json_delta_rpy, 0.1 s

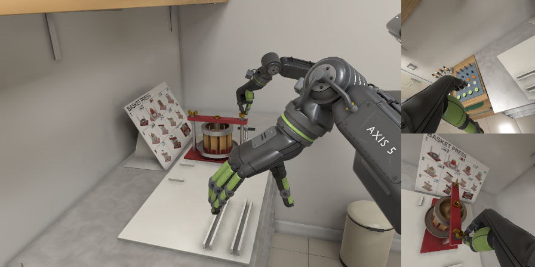R 392 -518 212, 1 5 -100, 75 -66 -3, 0, tips 15 41 124, 16 55 126, 7 45 63, -10 43 56, -22 42 51. L 405 247 318, 0 -1 -100, -100 -1 0, 96, tips 15 12 123, 21 -106 124, 4 -106 125, -13 -107 122, -28 -104 102. Base. Camera 436 693 626, 10 -92 -39, -99 -10 -4

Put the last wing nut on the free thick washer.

{"right": {"position": {"x": -0.1, "y": 0.3, "z": -0.4}}}
